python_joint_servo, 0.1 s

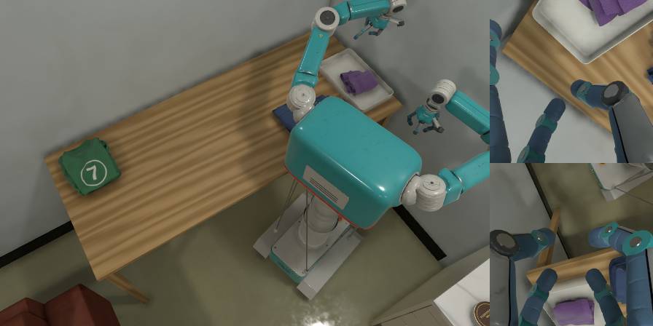R joints 90 43 -57 119 103 -102 -6, 342 -101 1054, 0 0 -100, -19 98 0, 42, tips 0 -28 124, 28 0 123, 0 28 123, -28 0 123. L joints 106 51 -88 64 -86 100 -73, 585 322 1106, 8 30 -95, -25 -92 -31, 12, tips 0 9 123, 75 0 122, 0 -17 124, -75 0 123. Torso joints 428. Base. Camera -748 -201 2351, 34 33 -88, 69 -72 0
right.servo_j([1.563, 0.755, -0.992, 2.070, 1.795, -1.777, -0.097])
right.gripper.move(0.042)
right.move_thumb(0.000, -0.028, 0.124)
right.move_index(0.028, 0.000, 0.123)
right.move_middle(0.000, 0.028, 0.123)
right.move_ring(-0.028, 0.000, 0.123)
left.servo_j([1.844, 0.891, -1.540, 1.124, -1.508, 1.746, -1.277])
left.gripper.move(0.012)
left.move_thumb(0.000, 0.009, 0.123)
left.move_index(0.075, 0.000, 0.122)
left.move_middle(0.000, -0.017, 0.124)
left.move_ring(-0.075, 0.000, 0.123)
torso.move(0.428)
base.move(0.000, 0.000, 0.000)

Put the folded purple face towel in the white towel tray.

right.move_index(0.028, 0.000, 0.124)
left.servo_j([1.785, 0.899, -1.511, 1.163, -1.471, 1.690, -1.238])
left.move_thumb(0.000, 0.008, 0.123)
